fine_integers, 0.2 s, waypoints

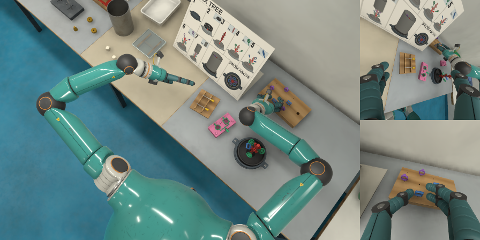R 679 -160 82, 76 -31 -57, -18 -95 27, 24, tips 0 -21 146, 12 20 146, -12 20 147. L 519 210 200, 39 -68 -62, -14 -71 69, 126, tips 0 73 146, 12 -71 147, -12 -72 147. Base. Camera 67 -38 1236, 28 16 -95, 46 -89 -1
67865,-15963,8170,25316,-576,12315,2389,0,-2108,14576,1151,1968,14650,-1151,2015,14682,51940,21030,19965,23015,251,5454,12610,0,7327,14583,1151,-7147,14713,-1152,-7215,14710,0,0,0

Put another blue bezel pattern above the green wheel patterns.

68295,-16245,7270,25317,-572,12309,2406,0,-2072,14569,1152,1930,14652,-1152,2024,14678,51940,21029,19964,23026,234,5479,12610,0,7342,14582,1152,-7102,14726,-1151,-7244,14718,2,1,0
